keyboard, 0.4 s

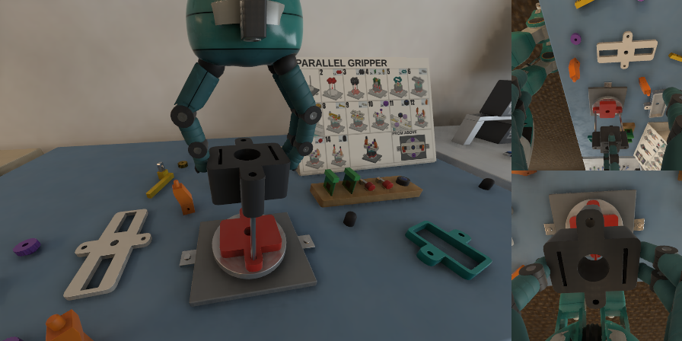R -6 88 183, 1 100 1, 99 -1 16, 79, tips 0 -51 146, 12 44 147, -12 44 147. L -288 28 102, 30 95 5, -9 -3 100, 126, tips 0 75 145, 12 -74 147, -12 -74 147. Base. Head -9 30. Camera 252, 0 51 86, 100 0 0

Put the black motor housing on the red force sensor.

R> f49 x15
